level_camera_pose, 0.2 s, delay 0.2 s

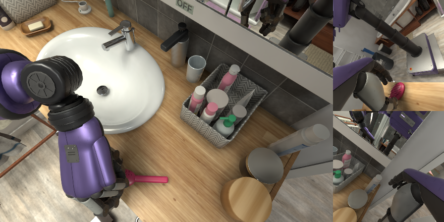R 398 389 10, 0 100 0, 66 0 75, 168, tips 26 -18 216, 37 182 218, 7 183 219, -22 184 213, -49 181 180. L -141 598 61, 35 94 -2, 5 1 100, 67, tips 27 -37 217, 41 -131 219, 11 -131 219, -17 -70 114, -37 -69 103. Camera 660, 3 90 43, 100 -3 0
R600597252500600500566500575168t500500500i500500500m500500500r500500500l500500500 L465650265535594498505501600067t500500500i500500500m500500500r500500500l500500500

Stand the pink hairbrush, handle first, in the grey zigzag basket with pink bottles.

L465657265536593499504500600071t499504500m500500501r500500502l500501502
